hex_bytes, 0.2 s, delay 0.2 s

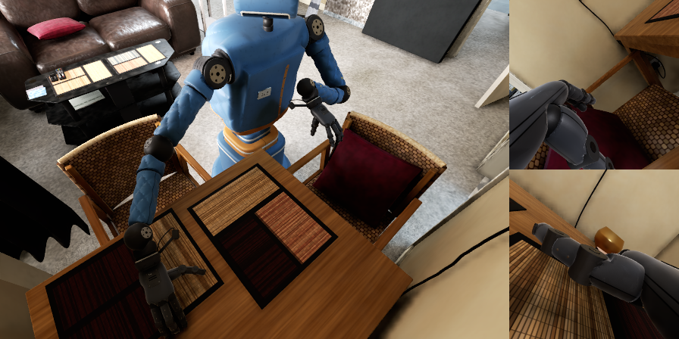R -226 767 125, 20 91 -38, 42 -42 -80, 52, tips 116 36 57, 29 102 125, 6 107 125, -18 107 121. L 280 742 751, 16 97 -20, -61 26 75, 96, tips 17 13 122, 29 -106 123, 6 -107 125, -18 -107 121. Camera 757, -1 79 62, 100 1 0

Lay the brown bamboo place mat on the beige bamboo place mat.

7FE7FF8058008008006F18008008008088287E8800800800800800800800800800800800800000800800800800800800800800800800800800
